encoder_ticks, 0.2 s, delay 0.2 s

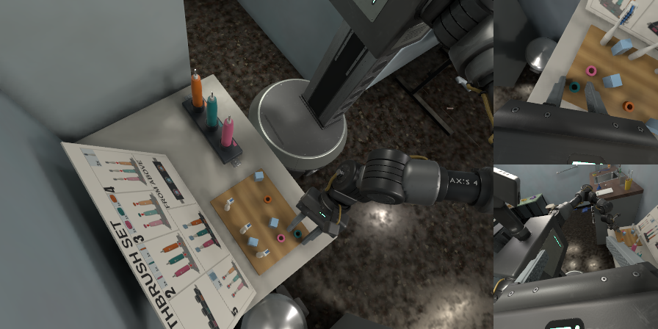R joints 94 43 -28 113 -65 53 -75, 350 -138 1288, -28 89 -35, 96 29 -5, 110. L joints 101 65 -121 117 -55 -37 -26, 528 466 806, 53 19 -83, 34 -94 0, 37. Torso joints 634. Base. Camera 754 425 1500, -27 -24 -93, -87 49 12
3114,2540,1729,3339,1308,2652,1197,110,3197,2793,669,3377,1428,1630,1749,37,634,0,0,2048

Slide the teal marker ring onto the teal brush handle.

3114,2540,1729,3339,1308,2652,1197,110,3197,2793,669,3376,1428,1630,1749,0,634,0,0,2048
